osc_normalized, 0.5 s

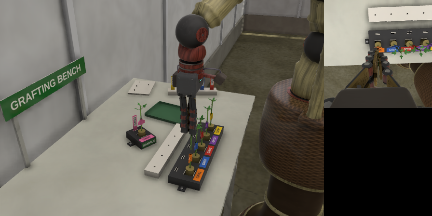R 214 579 194, -1 0 -100, 30 -95 0, 1. Base. Camera -208 1210 669, 56 -68 -48, -77 -63 -1

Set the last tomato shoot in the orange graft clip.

[-0.002, 0.002, -0.150, 0.000, 0.000, 0.000, 1.00, 0.000, 0.000, 0.000]
